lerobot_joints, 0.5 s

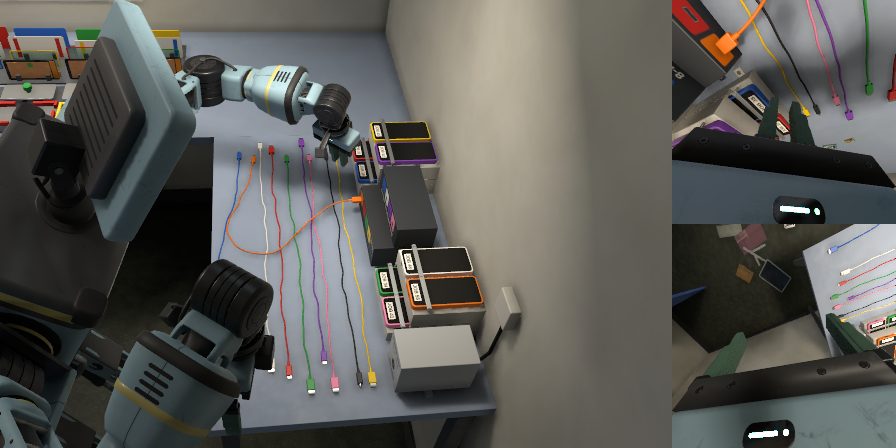R joints 148 48 -83 103 -60 114 -118, 420 -249 382, 0 0 -100, 0 100 0, 110. L joints 98 71 -69 90 70 -89 74, 524 541 101, 14 22 -97, -84 54 0, 17. Torso joints 406. Base. Camera 523 -656 1184, 0 67 -74, 100 7 7
{"right_j1.pos": 148.5, "right_j2.pos": 48.1, "right_j3.pos": -82.5, "right_j4.pos": 102.5, "right_j5.pos": -60.4, "right_j6.pos": 114.1, "right_j7.pos": -117.7, "right_grip.pos": 100, "left_j1.pos": 98.5, "left_j2.pos": 71.2, "left_j3.pos": -69.1, "left_j4.pos": 89.6, "left_j5.pos": 69.9, "left_j6.pos": -89.5, "left_j7.pos": 74.0, "left_grip.pos": 15, "t1.pos": 406.2, "forward.pos": 0.0, "left.pos": 0.0, "turn_left.pos": 0.0}

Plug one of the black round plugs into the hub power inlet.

{"right_j1.pos": 148.7, "right_j2.pos": 48.0, "right_j3.pos": -82.5, "right_j4.pos": 102.4, "right_j5.pos": -60.3, "right_j6.pos": 114.2, "right_j7.pos": -117.7, "right_grip.pos": 100, "left_j1.pos": 98.8, "left_j2.pos": 72.8, "left_j3.pos": -71.6, "left_j4.pos": 80.2, "left_j5.pos": 69.9, "left_j6.pos": -91.1, "left_j7.pos": 93.2, "left_grip.pos": 15, "t1.pos": 405.2, "forward.pos": -0.1, "left.pos": 0.0, "turn_left.pos": 0.0}
